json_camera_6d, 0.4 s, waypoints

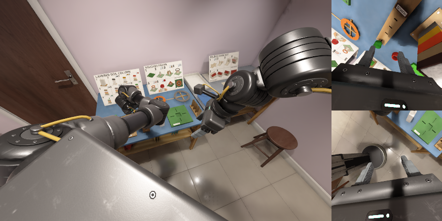R 120 59 418, -30 51 80, 39 -70 59, 74. L -237 3 867, 9 26 96, -75 65 -10, 60. Base. Head 28 50. Camera 840, 0 -64 -77
{"right": {"position": [0.120, 0.059, 0.418], "rotation": [-0.867, -0.498, -0.013, 0.394, -0.702, 0.593], "gripper": 0.074}, "left": {"position": [-0.237, 0.003, 0.867], "rotation": [0.651, 0.716, -0.252, -0.754, 0.649, -0.104], "gripper": 0.060}, "base": [0.000, 0.000, 0.000], "head": [0.487, 0.871]}

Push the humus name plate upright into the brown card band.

{"right": {"position": [0.120, 0.059, 0.418], "rotation": [-0.867, -0.497, -0.013, 0.394, -0.702, 0.593], "gripper": 0.074}, "left": {"position": [-0.239, 0.027, 0.877], "rotation": [0.737, 0.601, -0.309, -0.623, 0.781, 0.033], "gripper": 0.060}, "base": [0.000, 0.000, 0.000], "head": [0.486, 0.871]}
